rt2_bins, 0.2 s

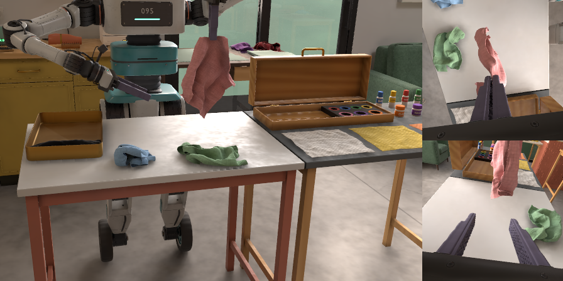R 456 -59 172, -2 90 -44, 100 2 1, 66. L 464 180 372, 0 1 -100, -100 -1 0, 2. Base. Camera 2111 -300 618, -90 27 -35, 27 96 3

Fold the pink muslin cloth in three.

0 128 131 127 141 128 128 118 124 108 130 128 128 128 255 128 128 128
